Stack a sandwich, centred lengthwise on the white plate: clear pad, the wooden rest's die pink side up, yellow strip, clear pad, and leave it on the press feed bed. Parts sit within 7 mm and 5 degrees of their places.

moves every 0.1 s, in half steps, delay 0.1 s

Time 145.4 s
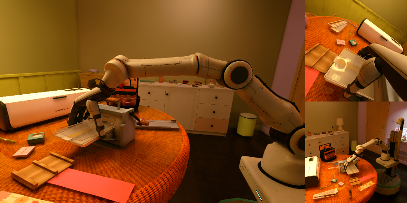C514 R435568401495600492411499545136t522478673i530653674m507649678r482650672l461644647e574504392

Ri499503498m500504498r500504498l499505497
Rt499496499i500505497m499506497r500506497l500505497
Rt500498499i500502499m499502499r500503499
Rt500498498i500503498m499503498r500503498
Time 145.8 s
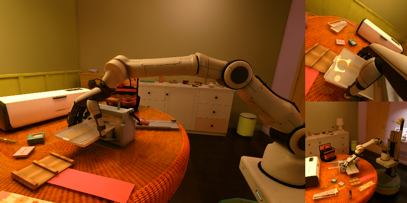C514 R435568401495600492411499545136t521476672i530656672m506654675r482655669l461647646e574504392

Rt500496496i500506496m500506496r500505497l500506495
Ri500504497l500507495
Rt500498498i500501500l500506496
hold
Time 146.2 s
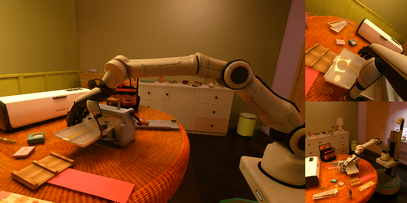C514 R435568401495600492411499545136t521472668i530661669m506660672r482660667l461653642e574504392

Rl499503498
hold
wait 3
R500496492501500502500
R497494480505498505500
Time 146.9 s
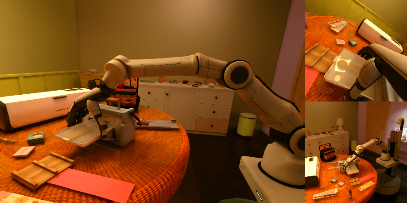C514 R435568401495600492411499545136t521473668i530660670m506661671r482661666l460658639e574504392

R492488464508498509500
R487486452509500511500
R484486439513500514500
R485484437514498516500
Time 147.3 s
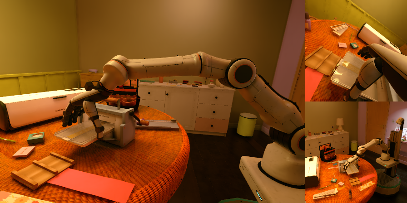C514 R433567395490599496411493544136t521473668i530660670m506661671r482661666l460658639e575503388

R484482433516498517500
R483482435517500520500
R479484444515500519500
R475486457514498516500
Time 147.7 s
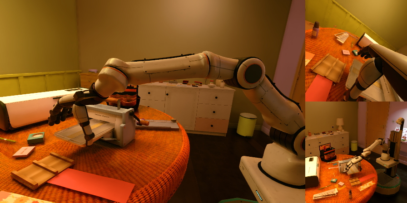C514 R428563380477597509413475542136t521473668i530660670m506661671r482661666l460658639e576502380

R468488480513498514500
R463490498513498514500
R463490514511498513500
R463490519509498513500
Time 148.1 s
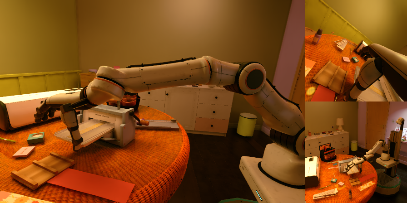C514 R420560375466592519416461538136t521473668i530660670m506661671r482661666l460658639e573507376

R471492521505500510500
R482494518504500507500
R494496515
R501494513501500502500
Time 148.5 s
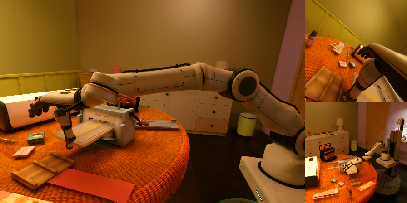C514 R413559379460589523418454535136t521473668i530660670m506661671r482661666l460658639e570511376

R505496512
R505498510
R504498507
R505496505
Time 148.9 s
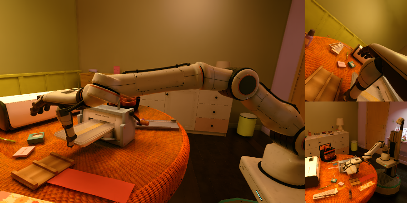C514 R413559381459588524419453534136t521473668i530660670m506661671r482661666l460658639e570510377

R505498505
R504498507
hold
R505498505
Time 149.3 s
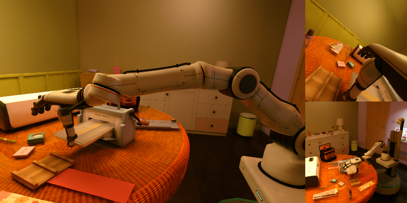C514 R413559382459588524419453535136t523473669i530660670m506661671r482661666l460658639e571510377

Rt497500500
Rt496500500
hold
Rt495500500
hold
Rt494501500
R503498505
R504498507t493501499
hold
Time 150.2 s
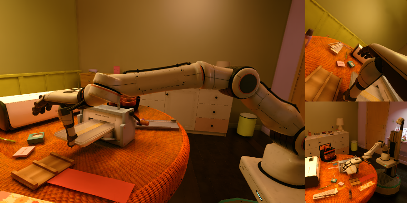C514 R414559382459588524419453535136t523473669i530660670m506661671r482661666l460658639e571510377

R504498509
R505498510t492500500
R505496510
R504496509t490500500
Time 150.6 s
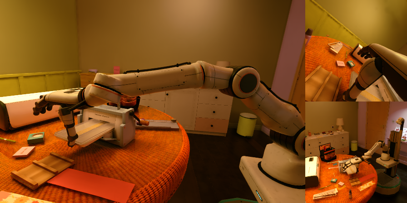C514 R414559383459588523419453536136t524473668i530660670m506661671r482661666l460658639e571509377

hold
R502498507
hold
Rt491502499
hold
R501498504t491502499
R499496502t491502500
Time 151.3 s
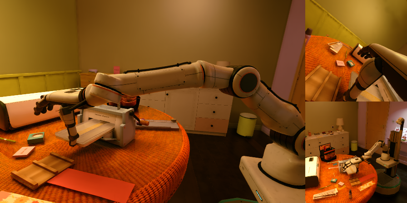C514 R414559383459588523419453536136t522472668i530660670m506661671r482661666l460658639e571509378

R499496498t491502500
R495496495
R493496488
R490496485t496502501
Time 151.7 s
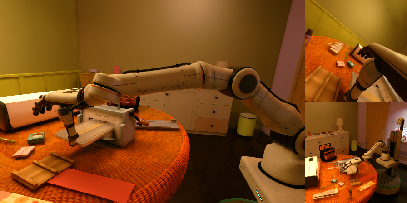C514 R414559383459588524419453536136t519473668i530660670m506661671r482661666l460658639e570510377

R482494489t499502501
R478496496t505500501
R476498505t507499500
R475498514
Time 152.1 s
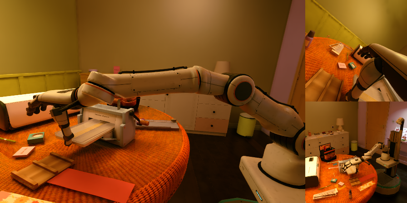C514 R410558380460588524419453535136t515475669i530660670m506661671r482661666l460658639e567516376

R483498516t503499500
R494496515
R501494513
R503496511
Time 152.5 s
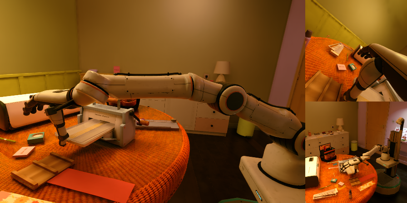C514 R406559383460588524419453535136t521473669i530660670m506661671r482661666l460658639e563523377

R504498507
R504496507
hold
R504498507
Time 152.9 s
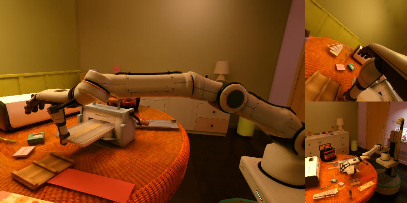C514 R406558384459588524419453535136t522473669i530660670m506661671r482661666l460658639e564522377

R504498507
R504496509
hold
R502496507t496501499
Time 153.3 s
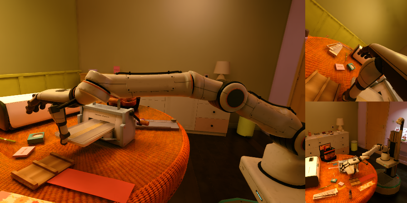C514 R406558385459588524419453535136t524473669i530660670m506661671r482661666l460658639e564521378

R502496507t495501499
R504496507t494501499
Rt493501500
R503496505t492500500
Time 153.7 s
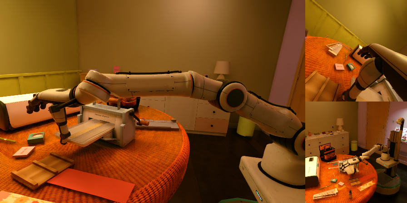C514 R406558386459588524419453536136t526473668i530660670m506661671r482661666l460658639e564521378

Rt491500500
Rt490501500
Rt490501500
Rt489501500
R504496509t489501500
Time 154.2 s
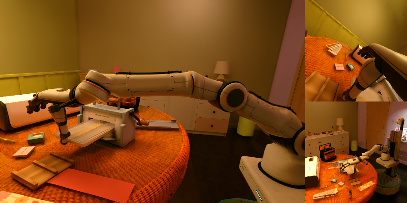C514 R406558386459588524419453536136t524473669i530660670m506661671r482661666l460658639e564521378

Rt489501500
R505496512t488501499
hold
Rt487502499
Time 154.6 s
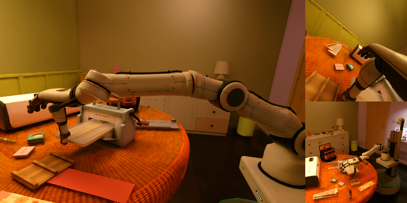C514 R406558386459588523420453537136t525473669i530660670m506661671r482661666l460658639e564521378

R503498511t486501499
Rt485501499
hold
Rt484502499
hold
R504498507t483502499
R502498507
R501498502t483502499
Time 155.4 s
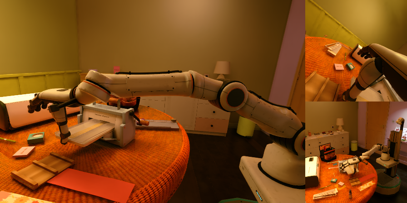C514 R406558386459588523420453538136t524473669i530660670m506661671r482661666l460658639e564521378

R500498500t483502498
R499496496
R498496491
R497494482
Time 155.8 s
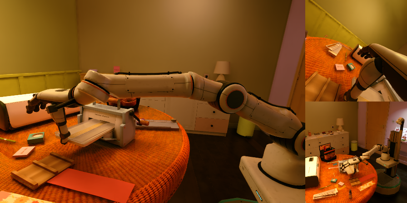C514 R406558384459588524420453537136t518474668i530660670m506661671r482661666l460658639e563522377

R499490475t492500499
R511484468t497499500
R528476462t502498501
R549468460t511499501
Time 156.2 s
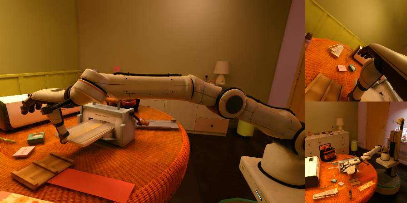C514 R406557379459588524419453535136t508475667i530660670m506661671r482661666l460658639e563524375

R567468463t512499501
R576468466t510500501
R583470465500500500500
R592476462502500501500t502500500
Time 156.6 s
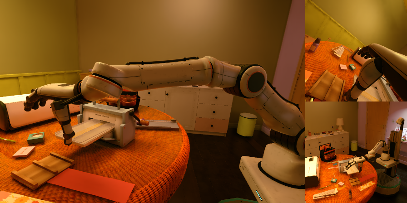C514 R418550371458588524419452534136t520473669i530660670m506661671r482661666l460658639e575505373

R599480460503500503500
R601484458503500503500
R601486460501500502500
R603488461501500502500
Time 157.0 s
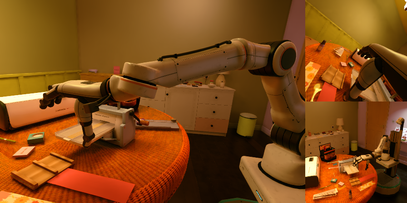C514 R438546361454585525421448533136t521473669i530660670m506661671r482661666l460658639e592489372

R600486462503502503500
R596488461503502503500
R590488463
R565492475502500501500
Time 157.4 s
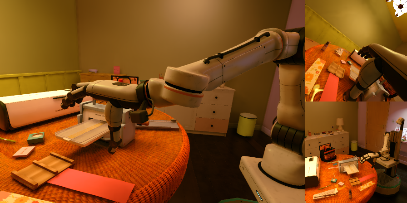C514 R460543352450582527424443531136t522473669i530660670m506661671r482661666l460658639e608480373

R542494485
R521498492
hold
hold
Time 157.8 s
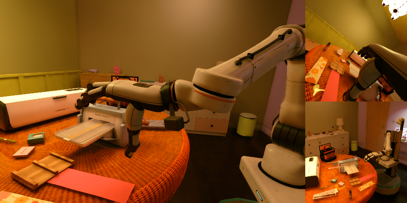C514 R470542348449581528425442531136t522473669i530660670m506661671r482661666l460658639e615477374

hold
R501496502
hold
hold
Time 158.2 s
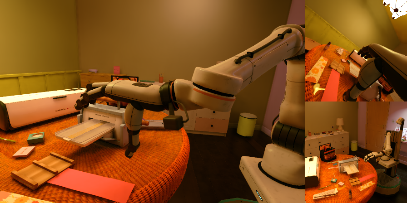C514 R470542348450582528424443531136t522473669i530660670m506661671r482661666l460658639e615477374

hold
hold
R501498502
hold
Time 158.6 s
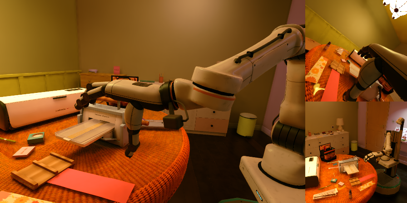C514 R470542348450582528424443531136t522473669i530660670m506661671r482661666l460658639e615477374

hold
hold
hold
hold
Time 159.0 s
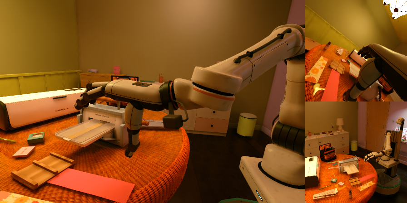C514 R470542348450582528424443531136t522473669i530660670m506661671r482661666l460658639e615477374

done
